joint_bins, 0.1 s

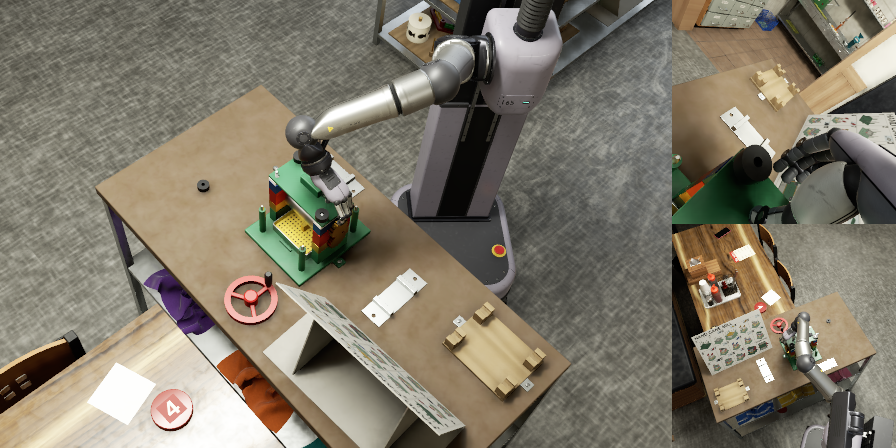R joints 127 13 -69 78 -103 94 57, 429 -456 197, -1 1 -100, 74 67 0, 34, tips 13 15 105, 17 63 105, 4 62 105, -11 74 102. Torso joints 764. Base. Camera 1411 -587 1646, -54 7 -84, 5 100 6

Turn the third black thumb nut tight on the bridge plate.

133 116 126 150 127 127 118 106 128 128 128 128 128 128 128 128 128 128 126 128 128 128 128 128
